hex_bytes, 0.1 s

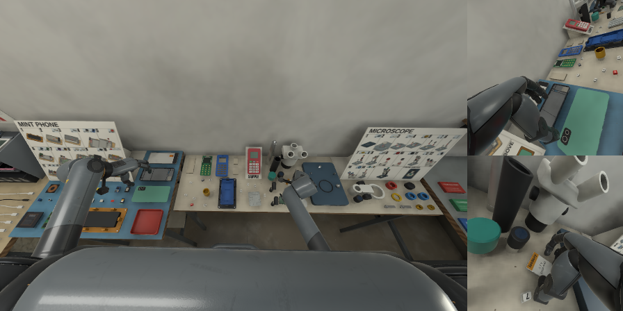R 312 757 335, -1 100 0, 52 1 85, 26, tips 17 17 107, 27 76 109, 6 44 75, -13 40 67. L -413 620 309, 0 100 1, -58 1 -82, 66, tips 17 -5 124, 27 -88 125, 6 -88 125, -13 -41 67. Base. Camera 757, 0 83 56, 100 0 0

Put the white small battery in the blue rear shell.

800800800800800800E0B8008358008007BD8008008008008008008008008008008008008004E7800800800800800800800800800800800800800800800
